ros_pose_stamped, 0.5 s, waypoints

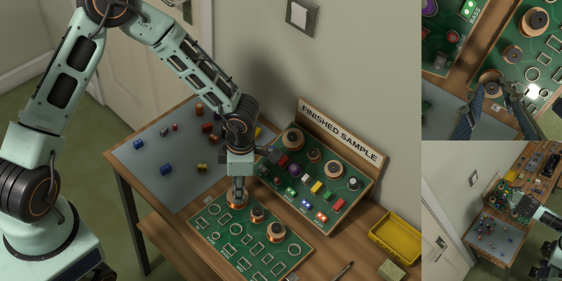R 466 -122 64, 0 0 -100, -67 -74 0, 32. Base. Camera -57 -614 1131, 42 48 -77, 74 -67 -1
pose: {position: {x: 0.4664, y: -0.1224, z: 0.0636}, orientation: {x: 0.933, y: -0.361, z: 0.002, w: 0.000}}
gripper: {position: 0.0322}
base: {forward: 0.0000, left: 0.0000, turn_left: 0.000}

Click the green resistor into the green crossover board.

pose: {position: {x: 0.4744, y: -0.1099, z: 0.0888}, orientation: {x: 0.978, y: -0.208, z: 0.002, w: 0.004}}
gripper: {position: 0.0263}
base: {forward: 0.0003, left: 0.0000, turn_left: -0.001}
